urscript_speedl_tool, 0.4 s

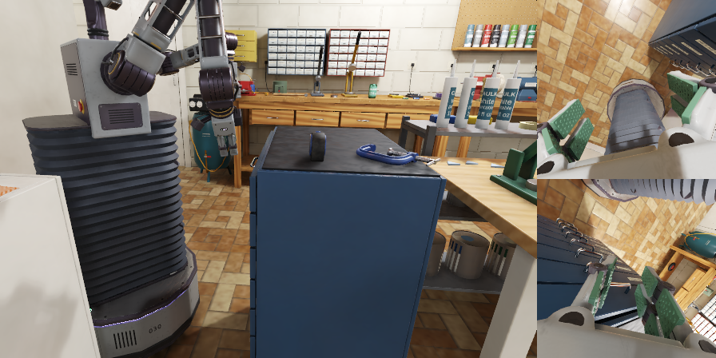R -118 202 889, 1 76 65, -15 -64 75, 40. L -182 105 1406, 0 100 0, 64 0 -77, 112. Camera 1091, 1 33 94, 100 -2 0

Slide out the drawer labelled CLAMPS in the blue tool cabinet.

speedl(in_tool([0.090, -0.101, 0.113, -0.33, -0.26, 0.51]), a=5) # right
rq_move(164) # right
speedl(in_tool([0.000, 0.000, 0.000, 0.00, 0.00, 0.00]), a=5) # left
rq_move(0) # left
